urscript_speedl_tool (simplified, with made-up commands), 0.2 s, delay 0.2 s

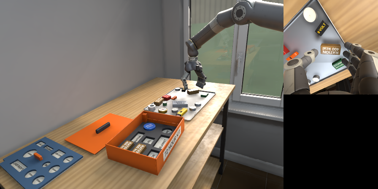R 320 422 1213, 0 100 0, 97 0 24, 80, tips 0 -53 176, 30 50 178, 0 51 178, -30 50 178. Base. Camera 484, -3 35 94, 100 9 0

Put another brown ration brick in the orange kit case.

speedl(in_tool([-0.006, 0.004, 0.038, 0.00, 0.00, 0.00]), a=5)
rq_move(122)
set_thumb([0.000, 0.000, 0.000])
set_index([0.000, 0.000, 0.000])
set_middle([0.000, 0.000, 0.000])
set_ring([0.000, 0.000, 0.000])
set_base([0.000, 0.000, 0.00])
